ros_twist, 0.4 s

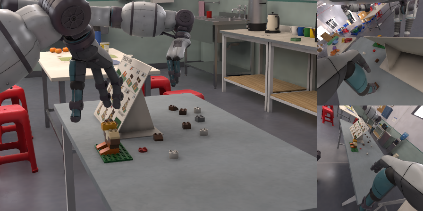R 385 -539 295, 1 0 -100, 66 75 1, 119, tips 21 -14 152, 30 130 154, 6 130 155. L 837 293 188, 0 0 -100, 45 89 0, 27, tips 21 -26 153, 22 -91 154, 9 -54 93. Base. Camera 216 -1675 554, 26 94 -22, 96 -27 -2

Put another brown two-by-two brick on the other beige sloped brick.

right_twist: {linear: {x: 0.000, y: 0.000, z: 0.000}, angular: {x: 0.00, y: 0.00, z: 0.00}}
right_gripper: {position: 0.119}
right_thumb: {thumb_x: 0.000, thumb_y: 0.000, thumb_z: 0.000}
right_index: {index_x: 0.000, index_y: 0.000, index_z: 0.000}
right_middle: {middle_x: 0.000, middle_y: 0.000, middle_z: 0.000}
left_twist: {linear: {x: 0.000, y: 0.000, z: 0.000}, angular: {x: 0.00, y: 0.00, z: 0.00}}
left_gripper: {position: 0.026}
left_thumb: {thumb_x: 0.000, thumb_y: 0.000, thumb_z: 0.000}
left_index: {index_x: 0.000, index_y: 0.000, index_z: 0.000}
left_middle: {middle_x: 0.000, middle_y: 0.000, middle_z: 0.000}
cmd_vel: {linear: {x: 0.119, y: 0.163}, angular: {z: -0.004}}
